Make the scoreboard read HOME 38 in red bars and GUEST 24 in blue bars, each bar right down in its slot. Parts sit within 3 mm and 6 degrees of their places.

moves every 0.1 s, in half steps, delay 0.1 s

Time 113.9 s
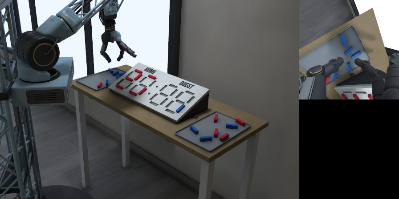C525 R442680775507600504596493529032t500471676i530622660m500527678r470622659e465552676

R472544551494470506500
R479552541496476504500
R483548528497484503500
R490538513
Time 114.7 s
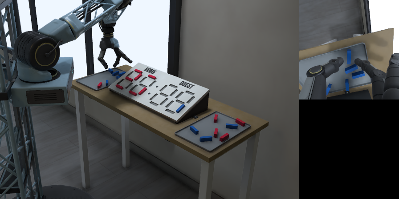C525 R436693785502600501589498546032t500471676i530622660m500527678r470622659e465569686

hold
R500512500500498500500t500502500i500503497m500498500r500503497
R499526501t500505500m500495500
R499530501500498500500
R500520500t500505500m500495500r500503497
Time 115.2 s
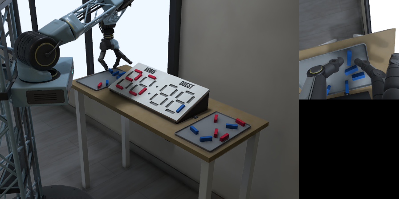C525 R436697785502600500588498547027t500474676i530621660m500524678r470622660e465571688

R500510500t500505500m500495500
Rt500505500m500495500
Rt500505500m500495500
Rt500505500m500495500
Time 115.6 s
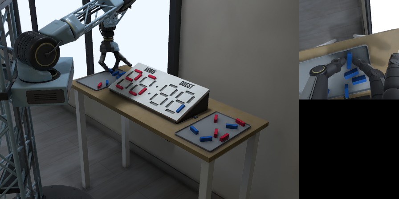C525 R436699785502600501588498547016t500479676i530621660m500518678r470621660e465572688

Rt500505500m500495500
R501498499t500501500m500499500
R500488497t500502499i500502498m500495498r500502498
R501476496i500499500r500499500
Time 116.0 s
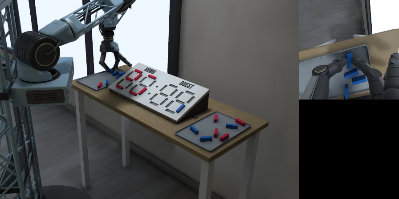C525 R436699785502600501588497547011t500482676i530621660m500516679r470621660e465572688

R506456486t500504499i500498501m500494498r500498501
R512442473i500499501r500499501e507446467
R524432447503498497500t500504499i500501499r500501499e515428448
R530434426503496494500e523420430
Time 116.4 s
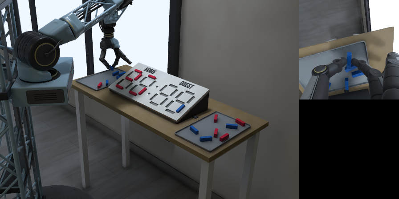C525 R438691782503600501588497547010t500482676i530615665m500515678r470615665e466566684

R540444408503494494500e526420419
R541456403503494494500i500498501r500498501
R543468399504494493500i500496503r500496503
R541474398504494493500
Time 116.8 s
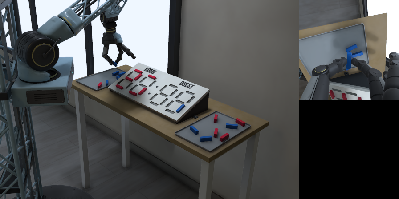C525 R446679763507600505586491550010t500482676i530616664m500515678r470615664e471545664

R544478395503494491500i500495503r500496503
R547484395503494491500
R547488395503494491500e498440419
R546490394501494493500e494442421
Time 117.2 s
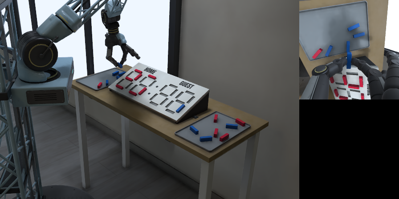C525 R455675742513599509583484553010t500482676i530610668m500515678r470612667e472532646

R544492395501494493500
R547494395503494491500
R547498395503494491500
R546498396503494491500
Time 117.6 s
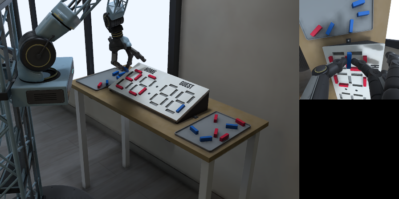C525 R464673723518598512580479556010t500482676i530610668m500515678r470611668e470524634

R546502396503494491500
R547504395503496491500
R547506395503496491500
R549508396503494491500
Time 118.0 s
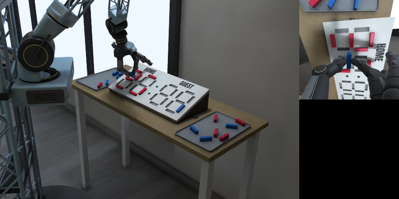C525 R474674699524596516576472559010t500482676i530610668m500515678r470611668e465514617

R551512396501494490500
R551514396501496490500
R550518398503496491500e513504424
R551522399503494491500e527518412
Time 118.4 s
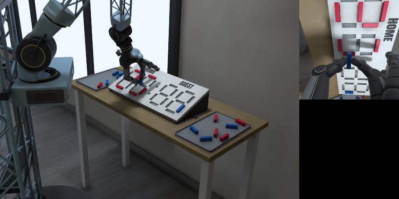C525 R484676681528594519572466561010t500482676i530610668m500515678r470611668e464511608

R556532403503496491500
R554540413501496493500
R547544437500498494500
R535544461
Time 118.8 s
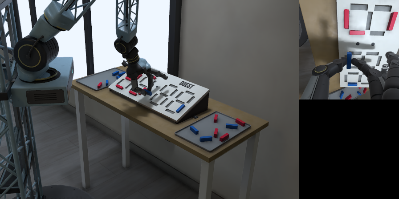C525 R496683660533592522567461563010t500482676i530610668m500515678r470611668e473519587

R521536484
R511524497
R503510503
hold
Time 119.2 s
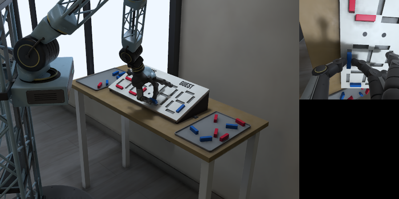C525 R500689657533592522567461563010t500482676i530610668m500515678r470611668e479525585

hold
hold
hold
R500504503
R500508506499500499500e513516498
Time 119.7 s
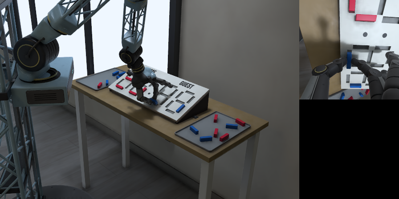C525 R500689657534592522567461563010t500482676i530610668m500515678r470611668e479525585

R503510506e516518498
R501508504e511514500
R500506503e507508501
R499504504503498500500e506506494
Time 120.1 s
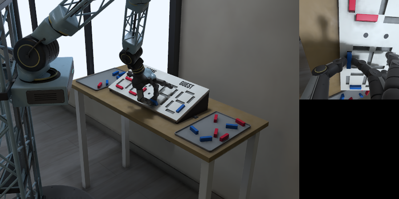C525 R500691658534592521567461563010t500482676i530610668m500515678r470611668e482528585

R501504501509496506500e503508475
R506506497510494510500
R504504496509496508500
hold
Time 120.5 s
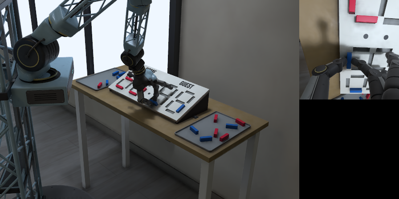C525 R500692658530592526567460563010t500482676i530610668m500515678r470611668e482529580

hold
hold
hold
Rt500503499m500496499
R500500500t500501500m500499500
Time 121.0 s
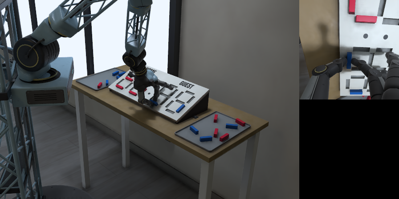C525 R500692658529592527567460563010t500482676i530610668m500516678r470611668e482529580

Rt500499500m500501500
hold
Rt500498500
R500498500m500501500
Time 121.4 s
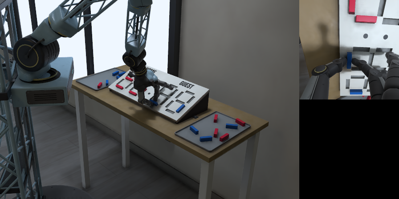C525 R500692658529592527567460563013t500481676i530610668m500517679r470611668e482529579

R499496499t500496500m500503500
R499494499t500493500i500505497m500507500r500504497
R501488493t500491500i500510493m500509500r500509493
R507482484i500511492r500510492
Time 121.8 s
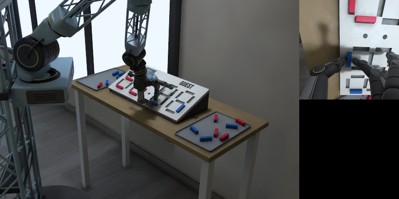C525 R500691658529592527567460563024t500475676i530614665m500523679r470614665e480528579

R525478469i500509493r500509493
R542478454500504503500i500506495m500502499r500506495
R557482444500514508500e460458509
R562484443500524514500i500502498r500501499e459454544
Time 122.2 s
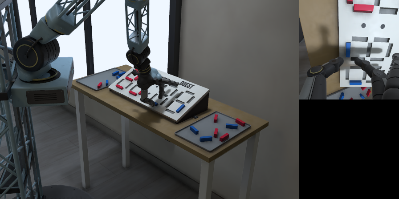C525 R508687650528592526570462560032t500471676i530623658m500527678r470623659e473521579

R556486454499524513500r500503497e465460561
R539490471499516510500i500501499e476472555
R524496481499512507500e485482552
R520498483499510504500e485484558
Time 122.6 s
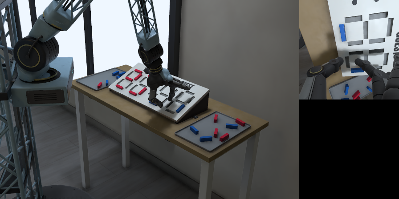C525 R516685643524594523579467551033t500471676i530624657m500527678r470622659e469515586

R521496484499510504500e481484571
R518496484499510504500e482484581
R521496484499510504500e484490579
R522498483499510504500e485496575
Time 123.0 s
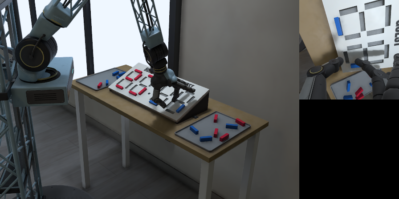C525 R521684639523595521584470544033t500471676i530624657m500527678r470622659e465512603

R528498477499514507500e489500574
R535496473499516507500e494504567
R539496469497518509500e499508555
R545496463497520509500e505514544
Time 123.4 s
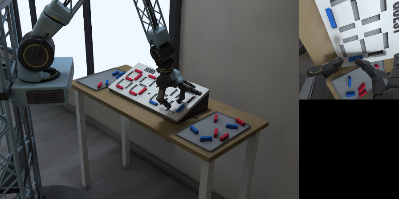C525 R528684634520596519590475535033t500471676i530624657m500527678r470622659e464513616

R556496454494528511500e512522548
R567498446494534514500e522532558
R576500440494536514500e530542563
R580502438494538514500
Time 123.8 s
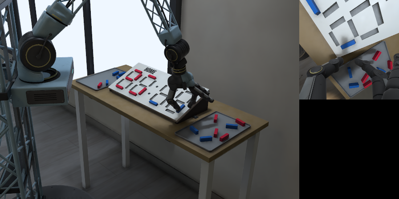C525 R540683623514598512598484515033t500471676i530624657m500527678r470622659e468519626

R580502438493538513500
R579506440492538511500
R579510440492538509500
R576516440492536509500
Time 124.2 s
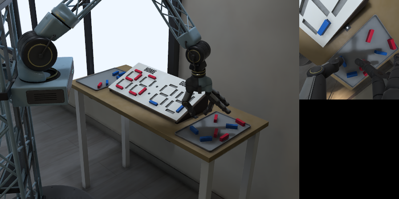C525 R555684612508600505599493492033t500471676i530624657m500527678r470622659e474528633

R572524444493530507500
R560530453494524506500
R542532466496514501500e537556502
R524530479497506500500
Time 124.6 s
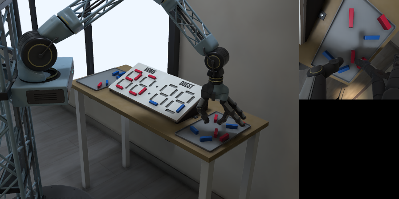C525 R569690601502600500596498471033t500471676i530624657m500527678r470622659e487545636

R510522493
R504514499
hold
hold
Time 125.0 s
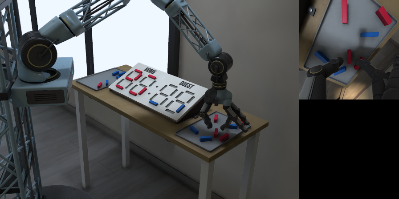C525 R570693600503600499596497471033t500471676i530624657m500527678r470622659e489548636

hold
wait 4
R501512501t500503500m500498500r500502498
R501526501500498500500t500506500m500496500
R500530500m500496500
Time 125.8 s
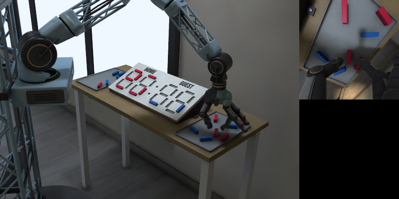C525 R571694600503600499596497471031t500472676i530624657m500526678r470622660e490549636

R499522499t500506500m500496500r500503497
R499510499t500506500m500496500
R500504500t500506500m500496500
Rt500506500m500496500
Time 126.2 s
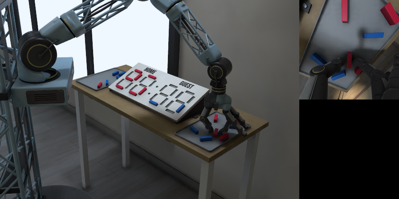C525 R570698600503600499596497472019t500479676i530624657m500522678r470621660e491551636

Rt500506500m500496500
Rt500506500m500496500
R500498500t500503500m500499500
R499490501t500503498i500498502m500496498r500503498
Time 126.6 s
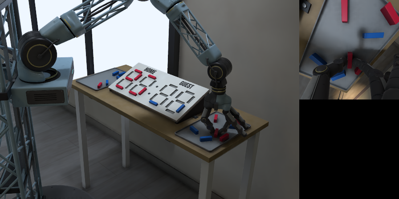C525 R571698600503600499596497472011t500484677i530624657m500519678r470621661e491551636

R494480506t500502498i500494505m500495498r500500499
R483466520t500504498i500493506m500493498r500498502
R471460538501500499500i500492506r500494504
R457456558503504497500i500492506r500492506e452450534
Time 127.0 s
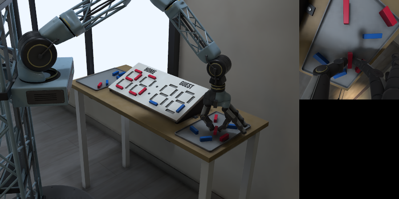C525 R568694602503600499596497472010t500485676i530619662m500518678r470621660e487545638

R443458570503508497500i500493505r500497503e442446542
R436462580506512497500e437444542
R434468581507514496500
R434472581507516496500
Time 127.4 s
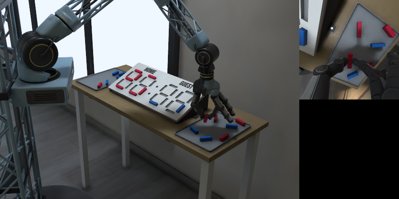C525 R557686617506600502594495466010t500485676i530612667m500518678r470614666e474534645

R433474583507516496500
R434476584507516496500
R433478583507516496500e434458528
R433480583507516496500e435462526
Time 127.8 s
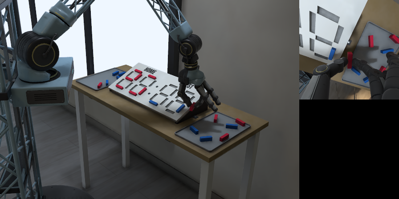C525 R543680634511599506589493455010t500485676i530611667m500518678r470615665e460524651

R433480583508514494500e434462522
R434482584510514496500
R434484584508514497500
R433486585508514497500
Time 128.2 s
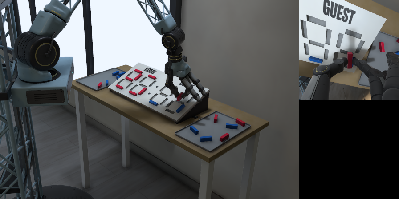C525 R532677649515598509584492446010t500485676i530611667m500518678r470615665e450518654

R433488586508514497500
R433490585508516497500
R434490587510516496500e442482516
R434494587510514496500
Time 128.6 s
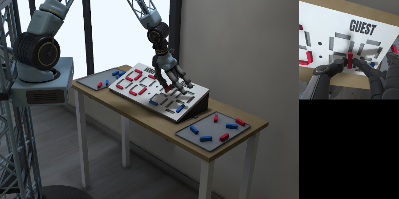C525 R516674668519597513576494436010t500485676i530611667m500518678r470615665e435512658

R437496587510514496500
R440502590510512498500
R441508588507510499500
R455516574504506499500
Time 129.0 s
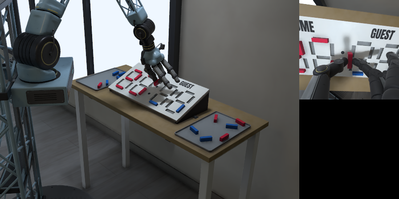C525 R504674686523596517570496428010t500485676i530611667m500518678r470615665e426510662

R471522555504504499500
R489522531
R500516514e507512513
R501508504e500508511
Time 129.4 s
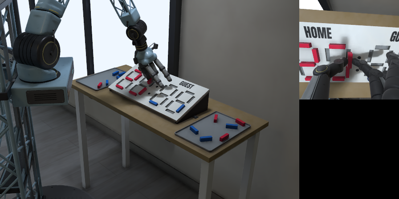C525 R499678696525595518567497426010t500485676i530611667m500518678r470615665e426513665

R500502503e500504506
Re503498497
hold
hold
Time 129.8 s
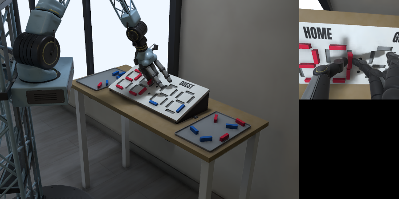C525 R499679697525595519568497426010t500485676i530611667m500518678r470615665e426513666

R500506503494502497500
R501510504491504494500
R500512508
R504508504t500503500r500502499
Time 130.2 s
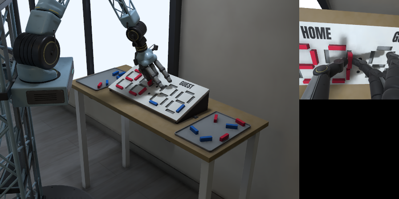C525 R499680697526595516567494426010t500485676i530611667m500518678r470615665e423515670

R506504500
R503502503500500497500
R501504504503500497500t500503499r500499500
R501504501504500496500r500498501
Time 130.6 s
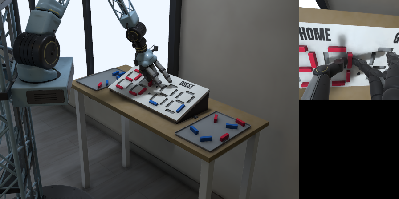C525 R500681698528595515566492426010t500485677i530611667m500518678r470616664e424516670

R503504500504500496500r500497502
Rr500496503
R501502499501500499500
R499508493e546494459
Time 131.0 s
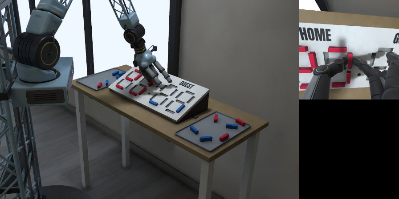C525 R500681698530594517566492426010t500485676i530611667m500518678r470612667e432513663

R497514489e563496447
R497514489499500499500e566500444
R499510499501500496500
R501504501504500496500
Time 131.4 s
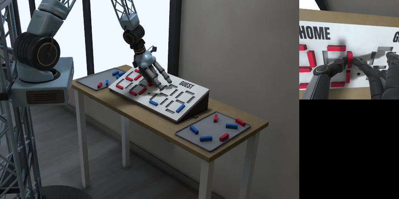C525 R499682697531593517566492426009t500486675i530611667m500519678r470611668e443512651

R506498506506500497500
hold
R503500503501500499500
hold
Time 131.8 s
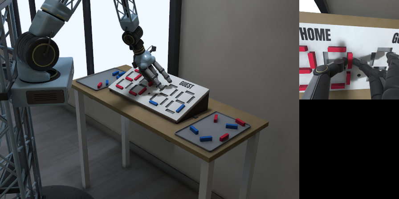C525 R499682698533592520566492425010t500485676i530611667m500518678r470611668e448512646

hold
hold
Rt500501500m500497499
R500500500t500499500m500501500
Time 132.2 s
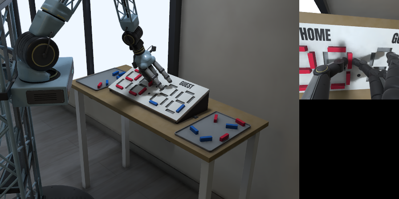C525 R500682698533592520566492425010t500485676i530611667m500518678r470611668e449512645

hold
Rt500499500m500501500
Rt500498500m500501500
Rm500502500
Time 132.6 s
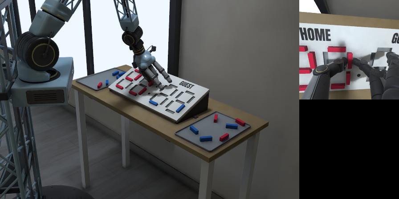C525 R500681698533592520566492425012t500484676i530611667m500520679r470611668e449512645

R500498500t500493500i500502499m500505500r500502499
R499494499t500486500i500507495m500508500r500508494
R497486494t500485500i500510493m500508500r500510492
R497480486t500491500i500509492m500504500r500510492
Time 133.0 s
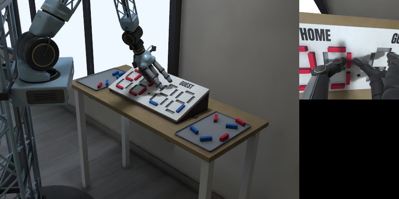C525 R499681698533592520566492425026t500476676i530615665m500526679r470615665e447511645

R505476466499498501500t500497500i500507494r500507494
R516474443497494500500m500499500r500504496
R530480423493486501500r500502498
R539488412487476502500
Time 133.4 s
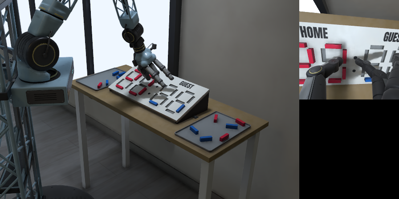C525 R501676690533592520568491427034t500470676i530624658m500528679r470623658e443507640

R540498413483468503500i500501499r500501499
R543502416483466503500
R544506415483464503500
R546508416483464503500
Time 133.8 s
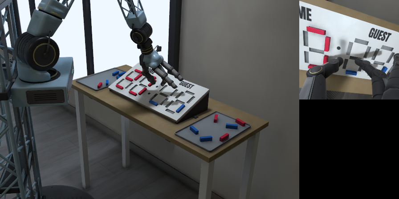C525 R510675672527595517583486445034t500470676i530624657m500527679r470624657e443507640

R543510419483464503500
R545512420484466504500e532514493
R546512419486466503500e538516487
R547512420487464504500e539518483
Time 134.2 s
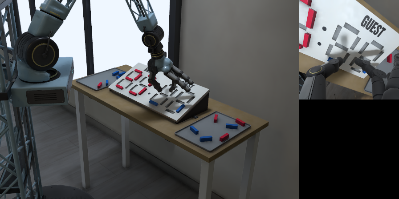C525 R519677655520597513594484470034t500470676i530625657m500527679r470624657e450509637

R545514420487464504500
R545516420487464504500
R544516420489464506500
R545518420489464506500
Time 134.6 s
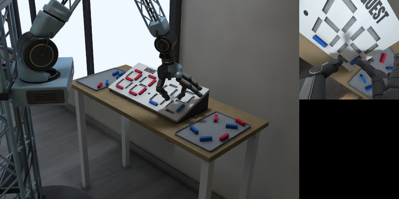C525 R528680639514599509599486497034t500470676i530625657m500527679r470624657e459514632

R547518420489464506500
R546520422490464507500
R545522423490464507500
R545524423492464506500
